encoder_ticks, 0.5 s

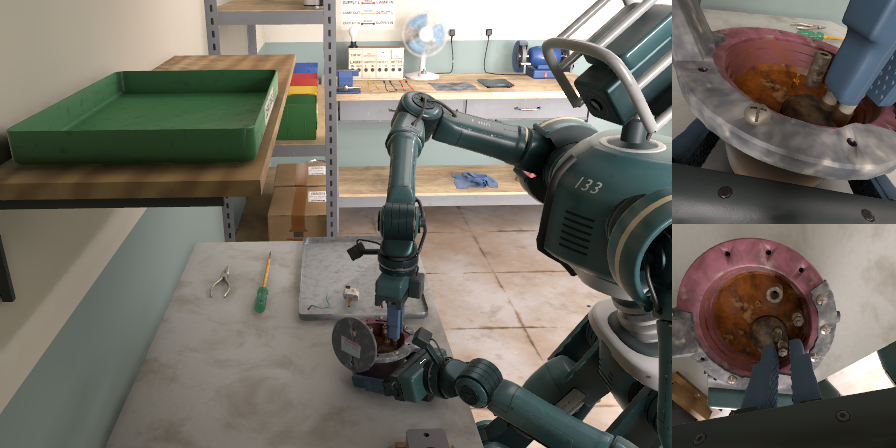R joints 108 6 -115 93 -71 67 103, 417 29 99, 0 0 -100, -41 -91 0, 12. L joints 1 26 -33 116 -151 28 -5, 449 35 24, 70 -65 -29, -68 -74 2, 99. Torso joints 352. Base. Camera 568 956 703, -4 -92 -39, -100 5 -1
3282,2116,740,3108,1235,2809,3225,12,2055,2345,1677,3372,326,2369,1989,99,352,0,0,2048

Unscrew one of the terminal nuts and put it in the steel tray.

3290,2112,731,3108,1246,2801,3347,12,2055,2345,1677,3373,325,2370,1989,89,352,0,0,2048
